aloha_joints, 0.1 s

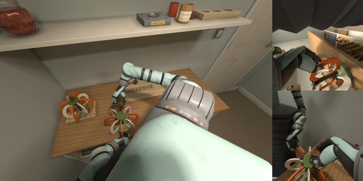R joints 2 58 -7 107 134 -100 -5, 287 -296 241, -41 23 -88, 45 89 2, 18, tips 13 22 104, 17 53 106, 3 53 105. L joints 26 8 -78 95 46 -40 -63, 206 -192 115, 52 -52 -68, 72 69 2, 1, tips 13 -30 105, 18 -44 105, 4 -43 105. Torso joints 440. Base. Head -57 49. Camera 35 -68 749, 36 -55 -76, -84 -55 0
[0.451, 0.145, -1.359, 1.651, 0.802, -0.693, -1.107, 0.01, 0.013, -0.030, 0.105, 0.018, -0.044, 0.105, 0.004, -0.043, 0.105, 0.027, 1.016, -0.117, 1.873, 2.333, -1.745, -0.091, 0.23, 0.013, 0.022, 0.104, 0.017, 0.053, 0.106, 0.003, 0.053, 0.105, 0.440, 0.000, 0.000, 0.000, -0.994, 0.855]

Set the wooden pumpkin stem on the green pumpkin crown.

[0.451, 0.144, -1.359, 1.650, 0.803, -0.693, -1.107, 0.00, 0.014, -0.044, 0.099, 0.017, -0.038, 0.102, 0.004, -0.035, 0.101, 0.139, 0.986, -0.245, 1.829, 2.381, -1.848, -0.153, 0.04, 0.014, 0.036, 0.100, 0.017, 0.043, 0.102, 0.004, 0.050, 0.104, 0.440, 0.000, 0.000, 0.000, -0.993, 0.855]
